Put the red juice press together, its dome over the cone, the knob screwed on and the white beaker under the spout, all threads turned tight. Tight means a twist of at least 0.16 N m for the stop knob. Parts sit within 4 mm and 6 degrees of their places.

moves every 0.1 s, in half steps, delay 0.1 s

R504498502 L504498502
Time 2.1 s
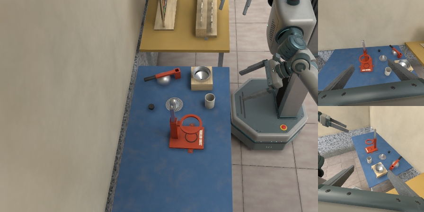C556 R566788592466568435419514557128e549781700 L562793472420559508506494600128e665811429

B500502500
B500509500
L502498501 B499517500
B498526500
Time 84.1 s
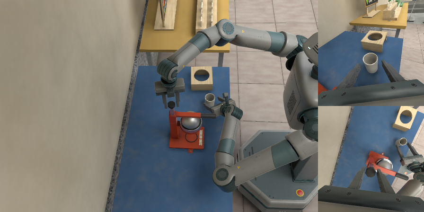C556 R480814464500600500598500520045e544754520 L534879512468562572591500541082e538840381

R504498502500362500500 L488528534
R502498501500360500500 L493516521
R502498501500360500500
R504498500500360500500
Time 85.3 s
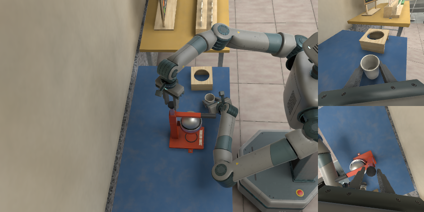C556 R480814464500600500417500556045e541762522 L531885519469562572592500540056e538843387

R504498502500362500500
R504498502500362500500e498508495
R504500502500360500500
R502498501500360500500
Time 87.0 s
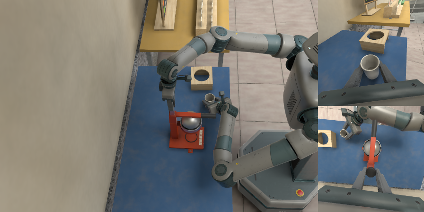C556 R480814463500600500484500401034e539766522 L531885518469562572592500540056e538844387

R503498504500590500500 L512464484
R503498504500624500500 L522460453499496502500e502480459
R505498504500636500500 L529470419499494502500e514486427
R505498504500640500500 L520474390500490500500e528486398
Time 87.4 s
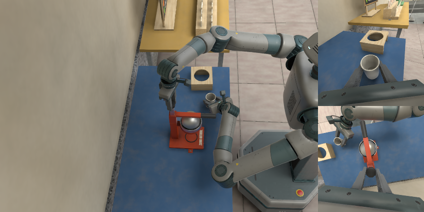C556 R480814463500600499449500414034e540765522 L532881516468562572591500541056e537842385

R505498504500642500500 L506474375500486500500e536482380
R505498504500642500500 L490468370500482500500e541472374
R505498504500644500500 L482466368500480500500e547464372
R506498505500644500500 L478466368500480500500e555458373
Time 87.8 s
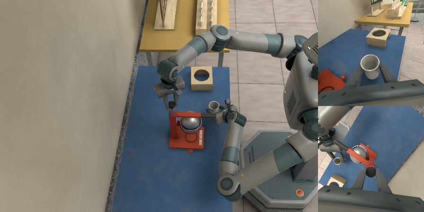C556 R480814463500600500403500475034e540764522 L534877497463562570588500547056e543839367

R506498507500644500500 L476468367500480500500e564454373
R506498505501642498500 L474474366500480500500e574456374
R506498505501642498500 L472484366499480502500e582454375
R506498505501642498500 L470500365499480502500
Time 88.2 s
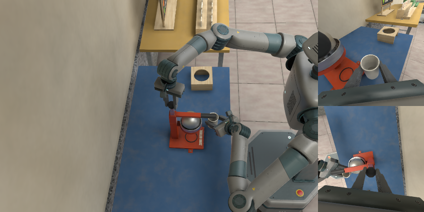C556 R480814463499600500414500552034e541762522 L530872475456561565582499557056e552832347

R508498506501642498500 L469512368500482500500
R508498506498642499500 L470526380500484500500
R509498504498642499500e505484489 L471532396500486500500
R509498504498642499500 L479532422497488501500
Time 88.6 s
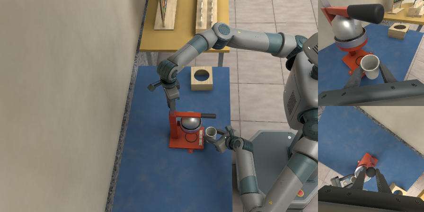C556 R479814463499600500476500597034e542760522 L524873453449561561576499565056e569827328

R509498504499642497500 L486526445
R507498503499642497500 L493516468
R507498503499644497500 L498506486500498500500
R508498502498644499500 L502500496500498500500
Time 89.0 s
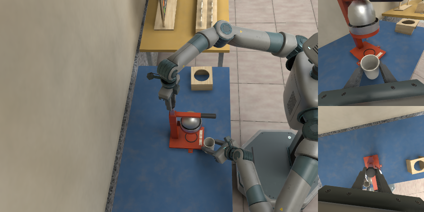C556 R480814464499600500553500585034e543757521 L521878442446561557573500569056e578826321

R508498502500640500500
R508498502500626500500
R506498501500608500500
R506498501500596500500
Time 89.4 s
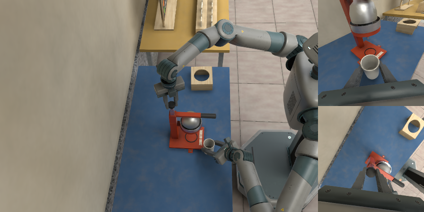C556 R480814464500600500597500524034e544754520 L521878441446562557572500569056e578826321

R506498501500590500500
R506498501500590500500
R505498503500586500500
R505498503498564499500
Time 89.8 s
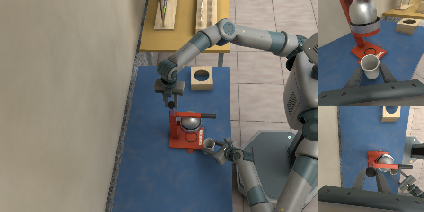C556 R480814464500600500596500473035e545753519 L521878441445562557572500569056e578826321

hold
hold
hold
R504498500500504500500
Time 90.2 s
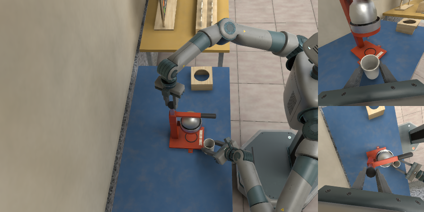C556 R480814464500600500586500449034e546752519 L521878441445562557572500569056e578826321

hold
hold
R504498502500502500516
hold
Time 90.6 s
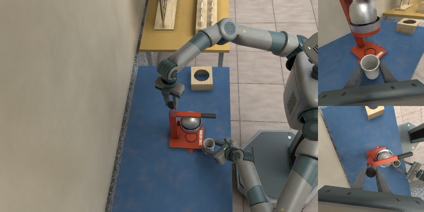C556 R480814464500600500586500448035e546752519 L521878441446562557572500569056e578826321

R504498502
hold
R503486504 L492498512e484498510
R503460504 L475498530e461502526
R511442514498500504500 L455500550
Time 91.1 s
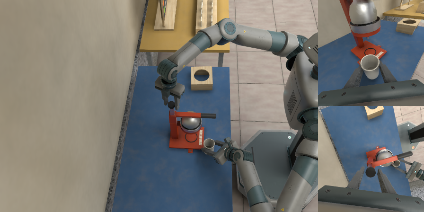C556 R480814464500600500585500448050e546752519 L521878441445562557572500569056e578826321

R523438535498500510500 L439500564499500497500
R537450559496500518500 L436500572
R550468578495500524500e556412630 L438496571
R558482589494500528500e588388625 L445498565
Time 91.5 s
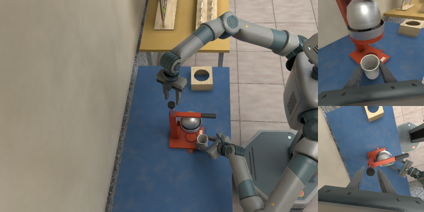C556 R482805468495600499585504448050e549745526 L512879450446562557572499569056e567828330

R565492597492500532500e618370606 L451498559
R568496600492500532500e637370584 L454498551
R568498600493500530500e637386566 L463500542
R561498592493500525500e623410549 L472504531
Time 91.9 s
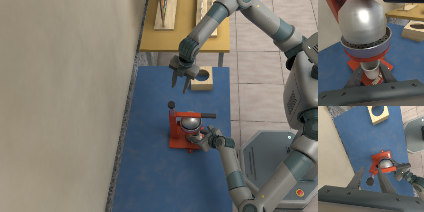C556 R491803482478597496583517447050e566724545 L503879460447562557572499569056e558829339

R546498572495500520500e596438531 L484510519
R534498551496500514500e566462520 L493514510
R520498527498500508500 L498512504
hold
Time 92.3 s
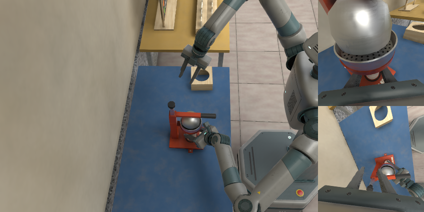C556 R499803495465593492581526447050e585711552 L499880464446562557572499569056e555831343

R505498504
hold
hold
hold
L502498501500500500522
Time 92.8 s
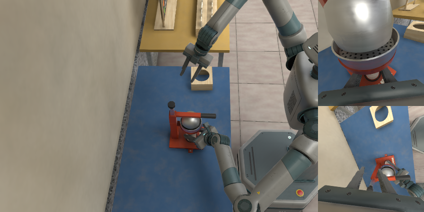C556 R500803497464593492580527447050e587710552 L499881464446562557572499569056e555831343

hold
hold
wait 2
L511488492
L524472476
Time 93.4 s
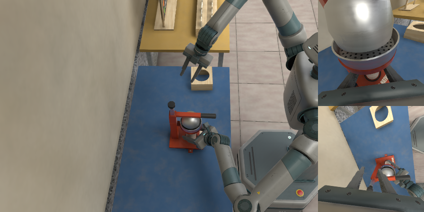C556 R500803497464593492580527447050e587710552 L499881464446562557572499569078e555831343

L544450459e526460455
L558434441496500498500
L570422431492502494500
L575418425486502487500
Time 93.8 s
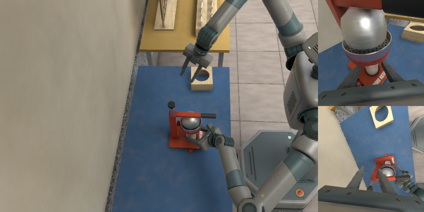C556 R500803497464593492580527447050e587710552 L505875458446562557572499569078e558826337

L574420426482500483500
L570424431480500482500
L560438442482500483500
L545452455484500486500e516438481
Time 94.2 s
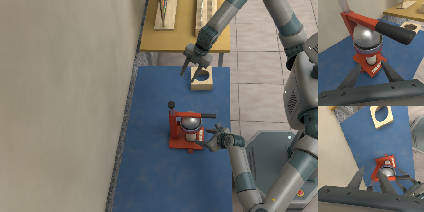C556 R500803497464593492580527447050e587710552 L516862446451571551572499569078e564813328

L531468472e509456491
hold
hold
hold
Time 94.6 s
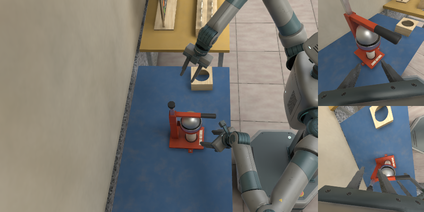C556 R500803497464593492580527447050e587710552 L522856440456577546572500569078e567804325

hold
hold
hold
hold
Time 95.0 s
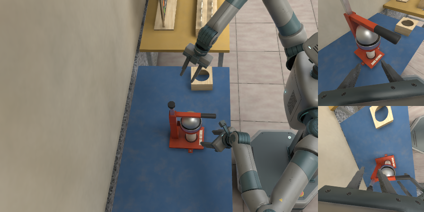C556 R500803497464593492580527447050e587710552 L522856440456577546572500569078e567804325

hold
hold
hold
hold
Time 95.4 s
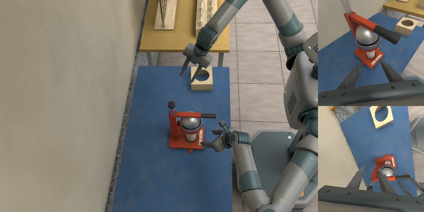C556 R500803497464593492580527447050e587710552 L522856440456577546572500569078e567804325

done
